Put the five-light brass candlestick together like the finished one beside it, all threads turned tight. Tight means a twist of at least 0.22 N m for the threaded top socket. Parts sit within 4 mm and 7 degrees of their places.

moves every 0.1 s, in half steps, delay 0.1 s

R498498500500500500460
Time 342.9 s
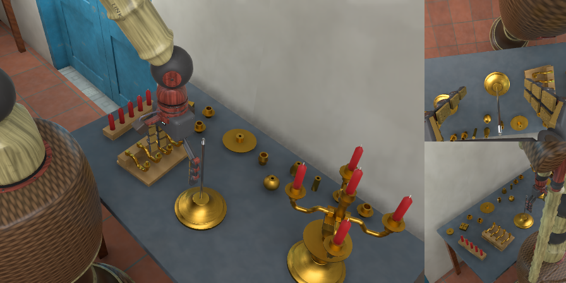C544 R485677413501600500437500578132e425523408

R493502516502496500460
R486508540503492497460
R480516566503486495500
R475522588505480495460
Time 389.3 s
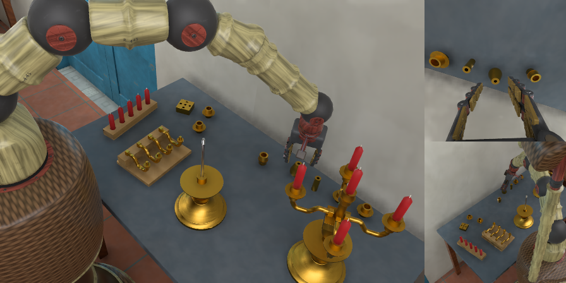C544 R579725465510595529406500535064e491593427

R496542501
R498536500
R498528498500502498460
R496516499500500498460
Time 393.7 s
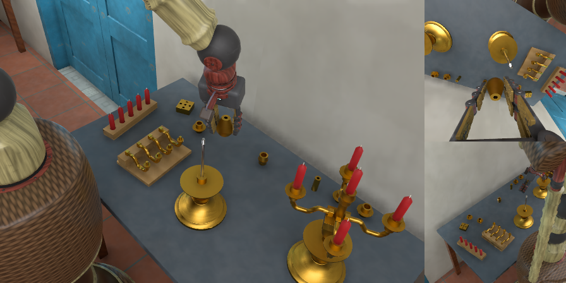C544 R513661433512595529407501536043e425527407

R450476478
R473502488
R488510494
R495506497
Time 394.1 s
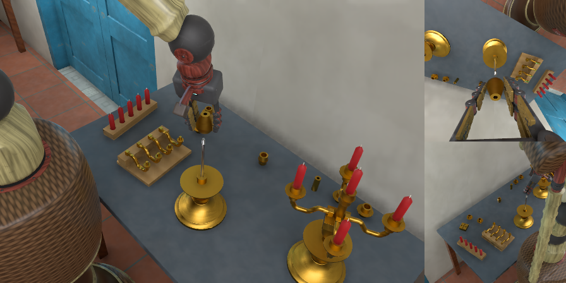C544 R502656428512595529407500536043e414524406

hold
R493496497
hold
hold
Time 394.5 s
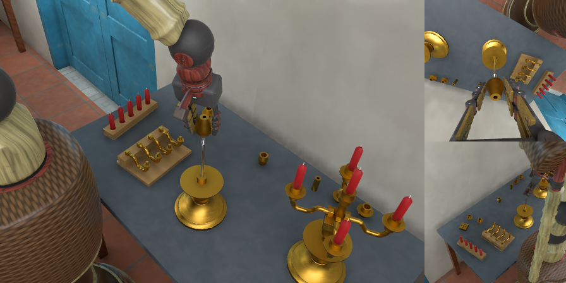C544 R501657428511595529407500536043e414524405

hold
hold
hold
R498498498
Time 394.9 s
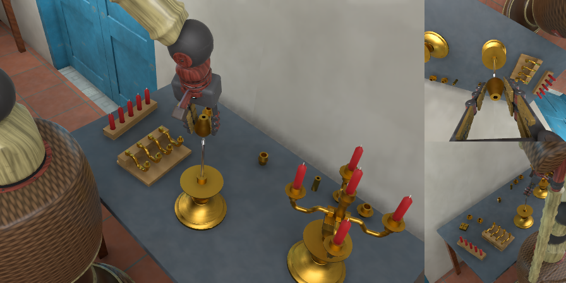C544 R502657428511595529407500536043e414524406

hold
hold
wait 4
R498500500
R498504500
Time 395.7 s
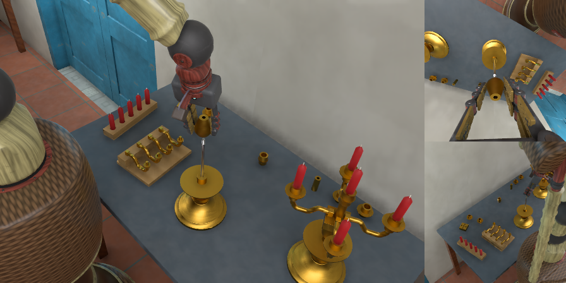C544 R502658428511595529407500536043e414524405

R498506500
R500506500
R498508500
R498508500
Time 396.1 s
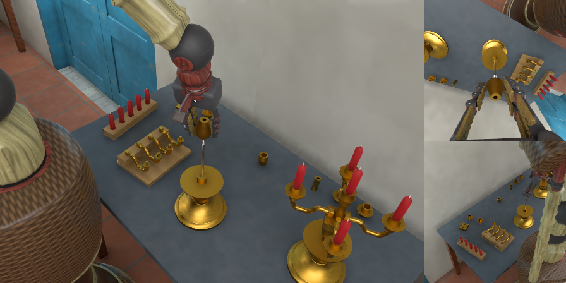C544 R502660428511595529407500536043e416525406

R498508500
R498506498
R498506498
R498508498
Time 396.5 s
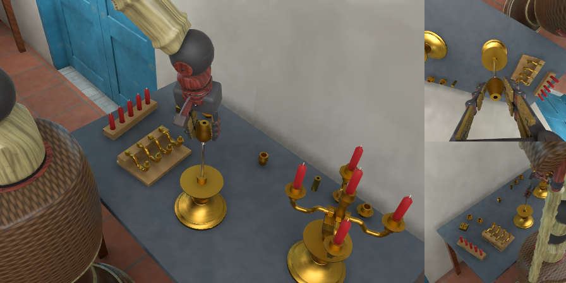C544 R502663428511595529407500536043e418526406

R498508500
R496508501
R496504499
hold
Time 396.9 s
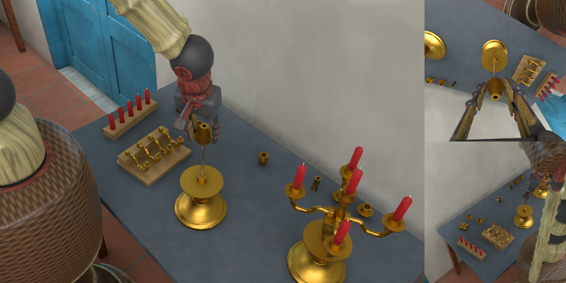C544 R502665428511595529407500536043e419526406

R498496498
hold
hold
R498522500
R498550500
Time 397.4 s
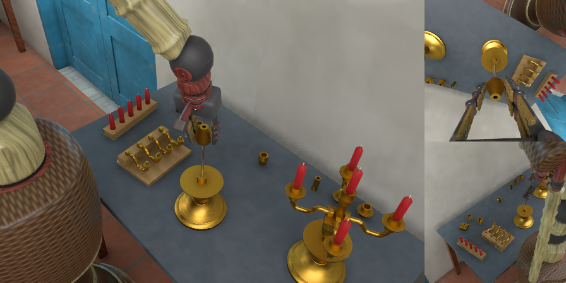C544 R502667428511595529407500536043e421527406

R498572500
R500578498502500498500
R498582498
R498578498
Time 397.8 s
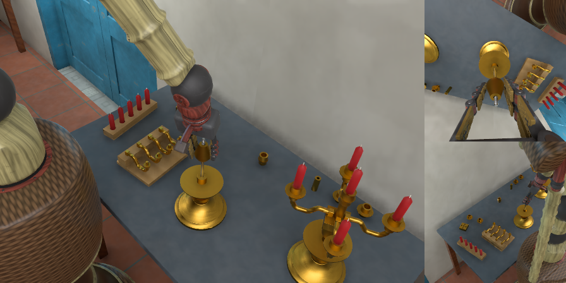C544 R502685428511595530406500535043e432536406

R498564498
R498546498
R496530499
R498520500
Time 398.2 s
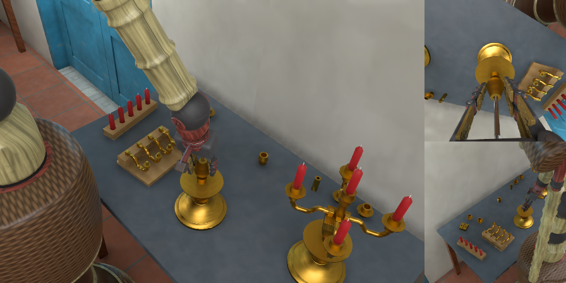C544 R502697428511595530407500535043e438543406

R498508500
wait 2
R498500500500500500517
hold
R498498500
hold
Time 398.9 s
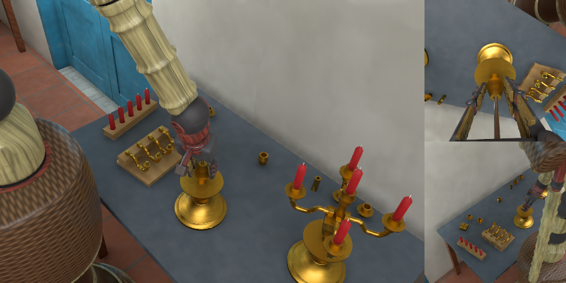C544 R502698428511595530406500535043e439544406

hold
hold
hold
hold
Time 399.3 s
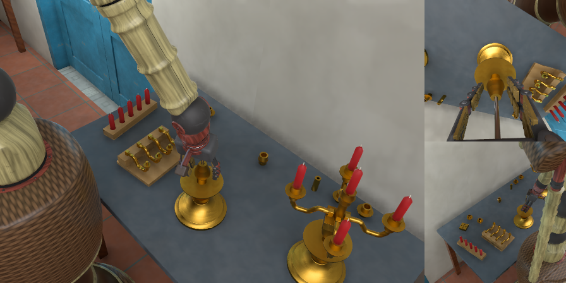C544 R502698428511595530406500535060e439544406

hold
hold
R489482480
R482468467498500500500
R488464503494500501500
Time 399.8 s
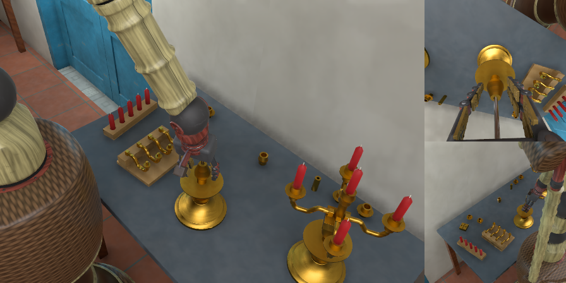C544 R501695424511595530407500535060e436541404

R500472553489500505500
R508486590485500505500
R510498606487500505500
R501510606491500504500
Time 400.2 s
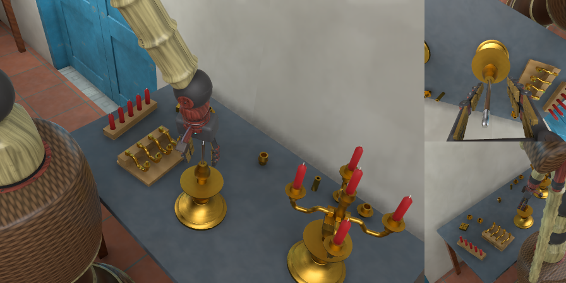C544 R502692441508598520407500536060e440538415

R490514603493500504514
R482520601493500504500
R479524599494500501500
R475530598494500501500
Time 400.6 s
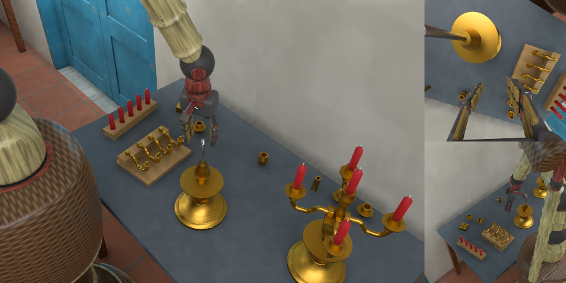C544 R500697461506599514406500535062e444539426

R471534597497500503500
R471536597497500503500
R472536594497500503500
R473534596497500503500
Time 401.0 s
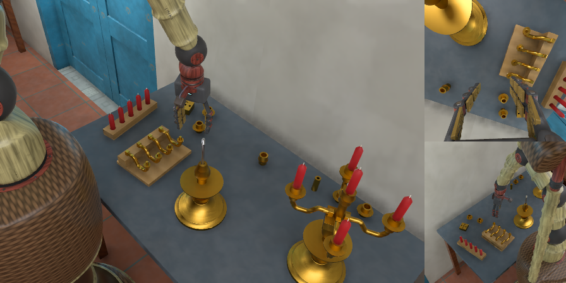C544 R494706486504600509406500535074e447548446

R475532596497500503500
R476532596
R481530597498498500500
R483528598496498501500
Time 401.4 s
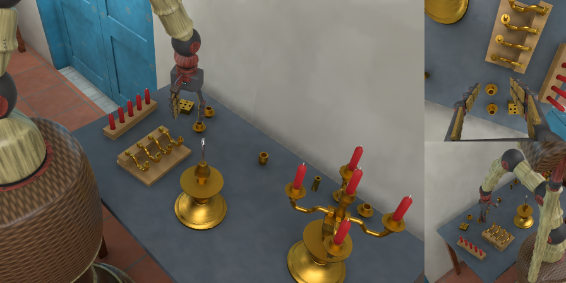C544 R489713508503600505406501535074e447557462

R486528600497500503500
R488526601498500502500
R492524600498500502500
R493524596498500502500
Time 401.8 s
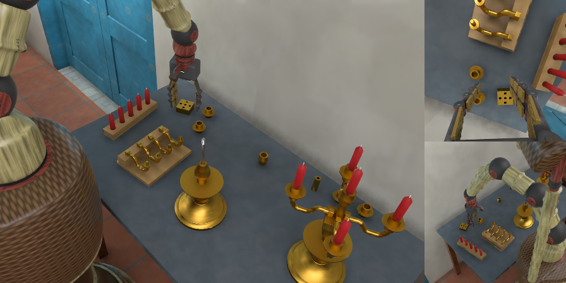C544 R487719528501600502406501535074e446566473

R493528586498500500500
R494528557500500500500
R497526525
R501518506
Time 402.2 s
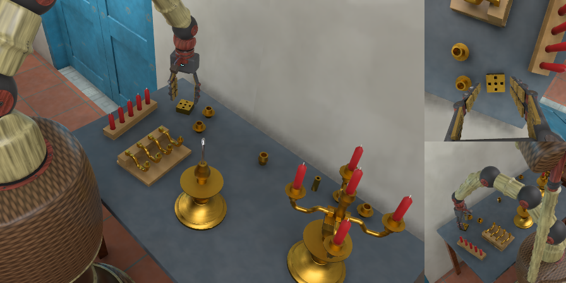C544 R485727544500600499406500535074e445579485

R500506502
R500500500
R500500498
R500500498500500500500
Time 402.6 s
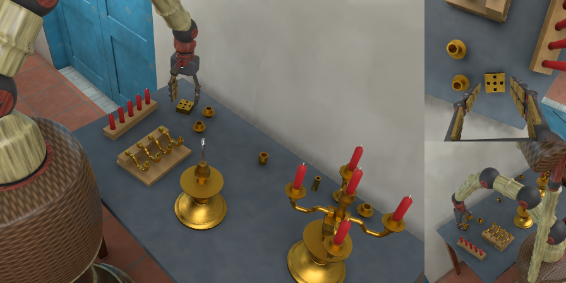C544 R485728545500600500406500535074e446581486

hold
hold
R499494496
hold
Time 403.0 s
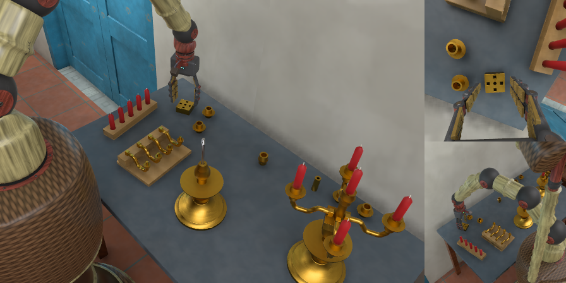C544 R485729545500600500406500535074e446581486

hold
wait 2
R501496496
hold
R501496496
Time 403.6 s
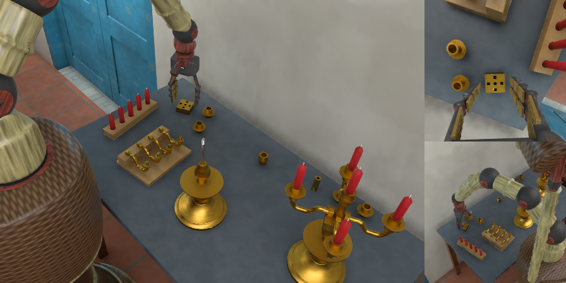C544 R486729545500600500406500535074e446581486

hold
hold
hold
R500512498
R500526498
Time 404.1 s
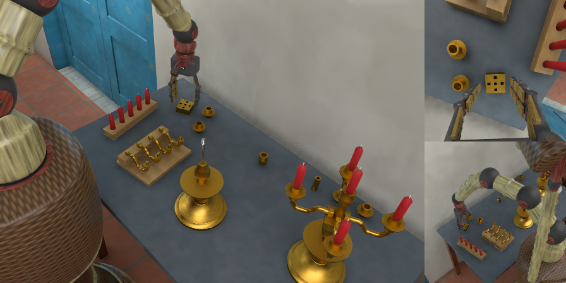C544 R486730545500600500406500535074e446582486

R499530496
R500522498500500500460
R500512498500500500460
R500502498502500500460
